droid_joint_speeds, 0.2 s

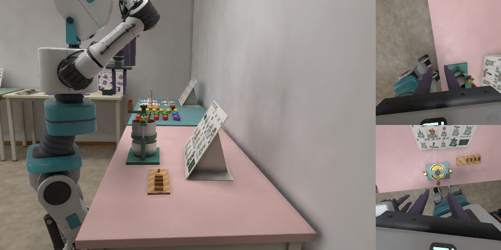R joints 132 15 -81 94 -47 104 123, 300 -16 443, 0 1 -100, -58 -81 0, 60. L joints 114 52 -84 131 118 -99 -30, 299 185 290, 0 0 -100, 93 -36 0, 38. Torso joints 384. Base. Camera -62 -1310 474, 45 87 -23, 89 -45 4

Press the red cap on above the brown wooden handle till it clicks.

[0.27, -0.03, -0.14, -0.24, 0.20, 0.06, -0.19, 0.53, 0.01, -0.01, 0.00, 0.00, 0.01, 0.00, 0.01, 0.70, -0.002, 0.000, 0.000, 0.00]
